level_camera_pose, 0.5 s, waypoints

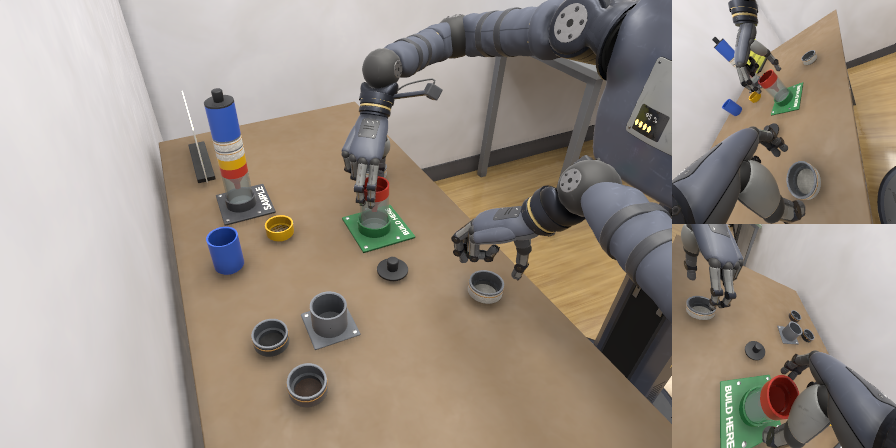R 46 525 759, 0 100 0, -35 0 -94, 75, tips 14 1 124, 24 93 125, 6 91 125, -10 41 60, -22 40 55. L 229 556 570, 0 100 0, 82 0 -57, 71, tips 15 -3 124, 24 -89 125, 7 -90 125, -10 -40 66, -22 -39 59. Camera 630, -3 63 78, 100 5 0
R512631440500600500465500406075t500500500i500500500m500500500r500500500l500500500 L557639393500600500582500443071t500500500i500500500m500500500r500500500l500500500

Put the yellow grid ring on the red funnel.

R505622440500600500466500406072t501502501i500497500m501499500r500499504l501500504
